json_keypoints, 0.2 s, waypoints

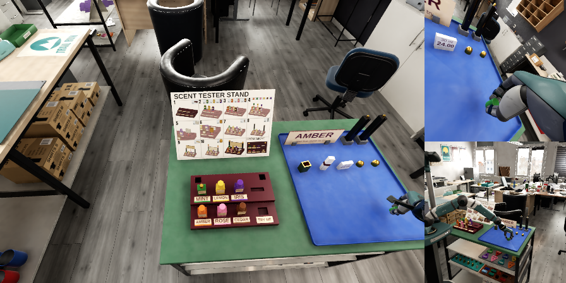R 611 454 61, 1 0 -100, 78 62 1, 12, tips 14 33 124, 19 59 125, 4 60 125. Base. Head 87 53. Camera -56 247 776, 3 61 -80, 100 -5 0
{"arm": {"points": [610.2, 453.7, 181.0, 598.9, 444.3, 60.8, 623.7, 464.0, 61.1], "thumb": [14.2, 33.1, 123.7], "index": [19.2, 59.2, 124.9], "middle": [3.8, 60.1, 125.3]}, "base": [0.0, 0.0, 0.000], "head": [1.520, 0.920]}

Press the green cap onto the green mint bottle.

{"arm": {"points": [555.6, 464.6, 190.8, 548.1, 457.3, 70.8, 563.2, 470.9, 70.7], "thumb": [18.2, 60.5, 111.3], "index": [20.2, 39.8, 116.9], "middle": [5.1, 48.5, 120.1]}}
